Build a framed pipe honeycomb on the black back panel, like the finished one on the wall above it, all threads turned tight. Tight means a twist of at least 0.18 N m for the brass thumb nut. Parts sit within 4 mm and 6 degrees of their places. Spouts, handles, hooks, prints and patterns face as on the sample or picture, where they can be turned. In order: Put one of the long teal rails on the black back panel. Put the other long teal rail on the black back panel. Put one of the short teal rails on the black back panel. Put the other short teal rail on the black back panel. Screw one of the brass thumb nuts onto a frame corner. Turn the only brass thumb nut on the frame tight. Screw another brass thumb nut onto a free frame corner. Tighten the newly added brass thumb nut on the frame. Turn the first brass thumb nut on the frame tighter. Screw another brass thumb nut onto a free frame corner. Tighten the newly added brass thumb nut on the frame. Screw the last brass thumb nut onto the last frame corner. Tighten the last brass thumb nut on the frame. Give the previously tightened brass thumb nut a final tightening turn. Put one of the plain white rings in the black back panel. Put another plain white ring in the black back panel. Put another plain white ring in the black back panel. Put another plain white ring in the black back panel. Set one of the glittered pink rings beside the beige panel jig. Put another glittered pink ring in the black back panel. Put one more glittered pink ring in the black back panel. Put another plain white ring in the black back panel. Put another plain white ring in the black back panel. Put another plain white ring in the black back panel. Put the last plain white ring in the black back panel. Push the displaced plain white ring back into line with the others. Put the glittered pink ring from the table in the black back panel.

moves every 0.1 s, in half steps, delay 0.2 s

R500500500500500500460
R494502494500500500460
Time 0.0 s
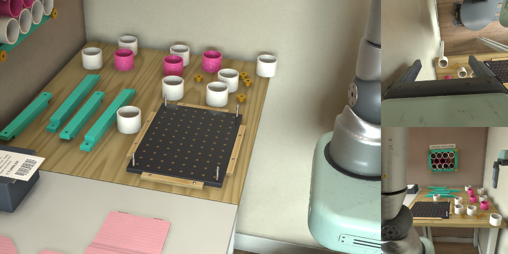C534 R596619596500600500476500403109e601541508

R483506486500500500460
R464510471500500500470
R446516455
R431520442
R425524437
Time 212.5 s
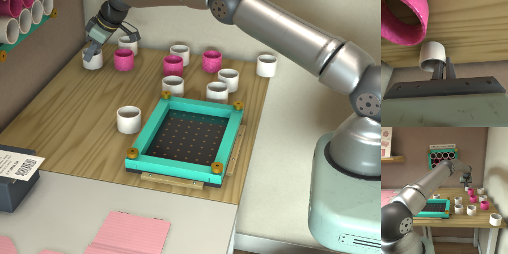C534 R432678610452587512477500403006e529609546

hold
R499484499
R499466499
R500438500
R503424497
R517430483
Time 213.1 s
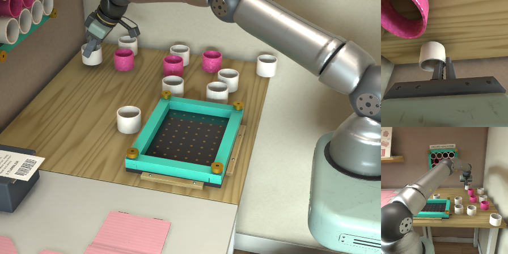C534 R432671610452587512477500403006e529607546

R532452464
R551474441
R566492425e544384445
R573498417
R574502416
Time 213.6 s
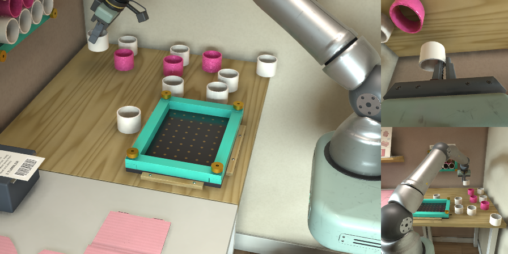C534 R445660595451586512477500403006e538581536

R574504416
R574502413
R573502415
R574502416
R574502416
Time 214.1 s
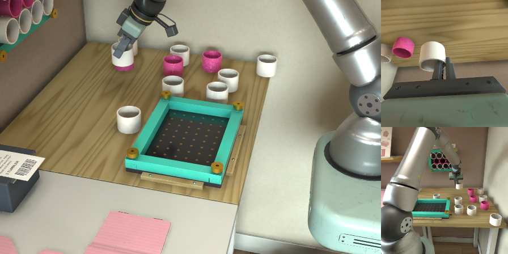C534 R463660574451586512477501403005e553560523

R573502415
R573502415499500499500
R573502417
R571500419
R566500422
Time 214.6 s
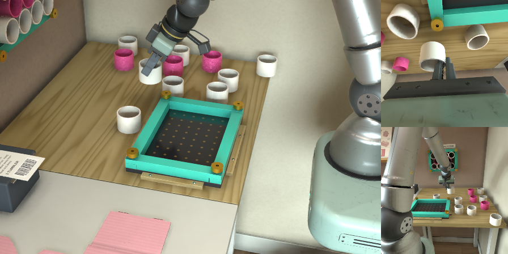C534 R485660549451587512477500403005e569548512

R556504435
R544508451
R527512468
R514512483
R506508494
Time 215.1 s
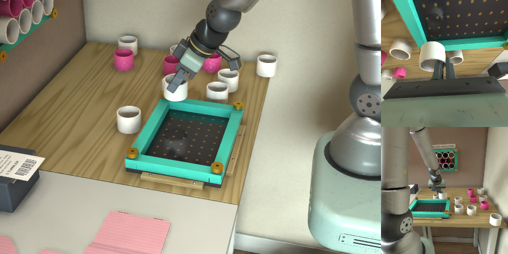C534 R497661535452587512477500403005e580543504

R501504499
hold
R500500500
hold
R501506501497500500500
R500514503
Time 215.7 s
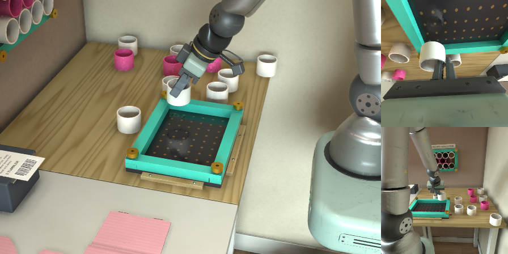C534 R497663534452587512477500403005e580543504

R500522503497500500500
R500526500
R500530500
R500532500
R497532503
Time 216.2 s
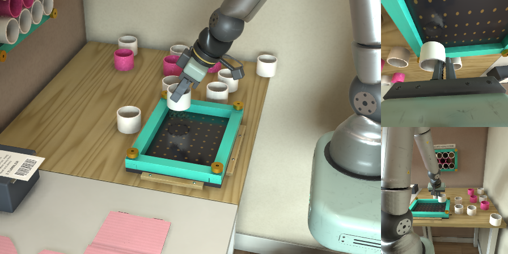C534 R497669535452587510477498403005e577545512

R494528506
R496520504
R499512501
hold
hold
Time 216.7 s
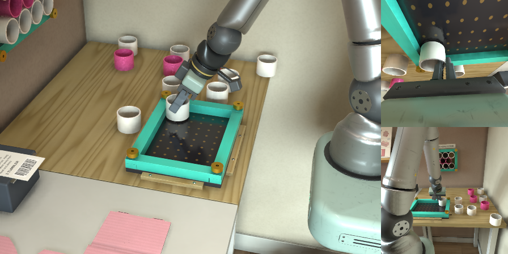C534 R497675536452587510477498403005e574549521

hold
R500500500500500500511
hold
hold
hold
R500492500
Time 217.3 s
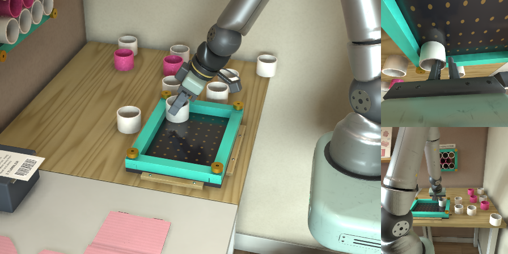C534 R497675536452587510477498403016e574549521

R500478500
R497468509
R491462524
R480470550500502497500
R468486574
